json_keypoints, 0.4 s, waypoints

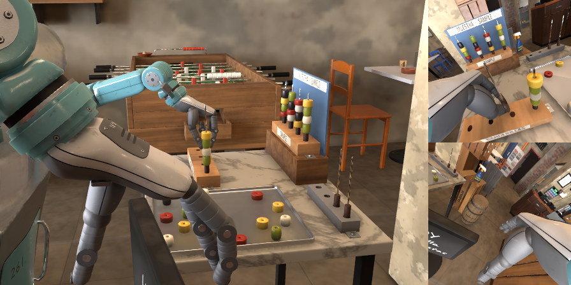R 431 -369 231, 0 0 -100, 100 0 0, 96, tips 15 -12 123, 21 106 124, 4 106 125. L 534 405 86, 9 -36 -93, -97 -24 0, 2, tips 16 -34 124, 16 -57 125, 7 -45 63. Base. Camera 457 -692 447, 9 95 -31, 100 -9 -1
{"right": {"points": [430.6, -369.2, 351.2, 372.6, -369.3, 231.2, 488.6, -369.2, 231.2], "thumb": [15.0, -12.0, 123.1], "index": [21.2, 105.6, 124.3], "middle": [4.0, 106.3, 125.3]}, "left": {"points": [523.0, 448.3, 197.8, 523.1, 402.1, 86.5, 544.1, 407.3, 86.5], "thumb": [15.5, -34.4, 124.1], "index": [15.9, -57.3, 124.9], "middle": [6.6, -44.6, 62.6]}, "base": [0.0, 0.0, 0.000]}

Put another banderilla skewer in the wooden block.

{"left": {"points": [517.2, 442.7, 181.7, 516.9, 395.2, 71.1, 536.3, 400.0, 70.8], "thumb": [16.4, -43.5, 121.5], "index": [18.0, -48.4, 121.8], "middle": [6.6, -44.6, 62.5]}}
